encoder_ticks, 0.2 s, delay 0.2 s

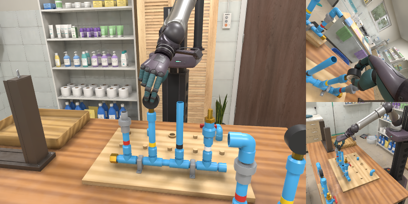R joints -35 57 -31 67 -11 16 24, 772 163 1023, 23 -27 -93, 97 15 20, 18, tips 15 29 124, 24 61 126, 6 62 125, -10 42 56, -22 42 51. Torso joints 755. Base. Camera 1358 402 1243, -87 -35 -35, -36 93 -3
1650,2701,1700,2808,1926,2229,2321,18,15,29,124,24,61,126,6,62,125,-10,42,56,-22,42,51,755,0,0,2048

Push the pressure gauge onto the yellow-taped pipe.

1643,2738,1687,2807,1932,2202,2342,1,19,61,111,21,43,119,5,48,119,-10,43,56,-21,41,51,755,0,0,2048
